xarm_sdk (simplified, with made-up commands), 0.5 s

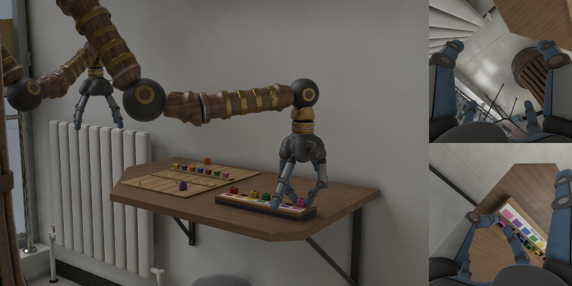R 363 -825 51, 0 -1 -100, 18 98 -1, 19, tips 0 -19 179, 137 0 165, 0 20 179, -136 0 165. L 591 85 175, 0 0 -100, 0 -100 0, 195, tips 0 110 179, 110 0 179, 0 -110 179, -110 0 179. Camera -939 -1260 432, 87 47 -17, 48 -88 0
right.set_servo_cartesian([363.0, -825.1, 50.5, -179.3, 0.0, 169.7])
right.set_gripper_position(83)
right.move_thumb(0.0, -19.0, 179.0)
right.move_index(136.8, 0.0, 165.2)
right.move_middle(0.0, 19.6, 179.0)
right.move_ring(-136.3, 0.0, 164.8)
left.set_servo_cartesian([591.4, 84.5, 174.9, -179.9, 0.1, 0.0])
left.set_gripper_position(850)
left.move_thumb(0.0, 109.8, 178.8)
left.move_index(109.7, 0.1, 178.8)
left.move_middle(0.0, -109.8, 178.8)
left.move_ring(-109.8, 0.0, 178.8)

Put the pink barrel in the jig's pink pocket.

right.set_servo_cartesian([363.3, -824.7, 45.1, -179.3, 0.1, 169.7])
right.set_gripper_position(81)
right.move_thumb(0.0, -19.6, 179.5)
right.move_index(137.3, 0.0, 164.4)
right.move_ring(-136.8, 0.0, 164.9)
left.set_servo_cartesian([591.5, 84.6, 174.9, -179.9, 0.1, 0.0])
